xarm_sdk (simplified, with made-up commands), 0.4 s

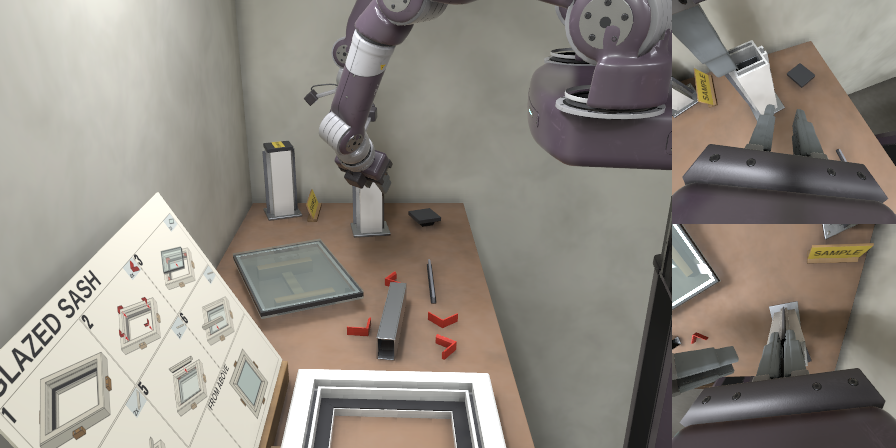R 502 -252 179, -2 -1 -100, 33 -95 0, 9. L 435 -163 152, -13 -74 -66, -94 31 -16, 28. Base. Camera 193 1061 579, 24 -89 -38, -97 -25 -3
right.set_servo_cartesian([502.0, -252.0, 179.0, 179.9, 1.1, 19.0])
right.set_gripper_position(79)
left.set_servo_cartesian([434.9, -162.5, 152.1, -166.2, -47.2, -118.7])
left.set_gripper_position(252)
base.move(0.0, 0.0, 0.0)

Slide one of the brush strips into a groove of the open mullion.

right.set_servo_cartesian([501.8, -251.5, 177.9, 179.5, 1.0, 19.0])
right.set_gripper_position(178)
left.set_servo_cartesian([434.8, -162.5, 152.1, -166.2, -47.2, -118.7])
base.move(0.1, 0.0, 0.0)
